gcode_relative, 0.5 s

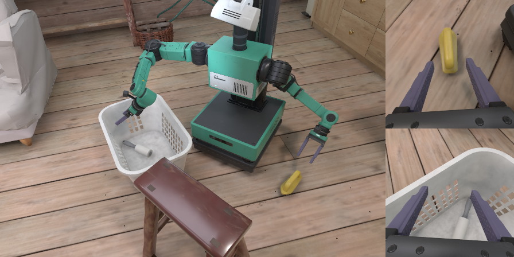R 442 -467 337, 30 -70 -65, -94 -33 -8, 77. L 79 407 162, 63 -16 -76, -20 -98 4, 57. Camera 1066 459 1217, -58 -44 -69, -55 83 -7

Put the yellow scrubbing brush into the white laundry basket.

T2 G91 G1 X18.3 Y-5.2 Z-34.4 A3.4 B-1.1 C0.0 S57.0
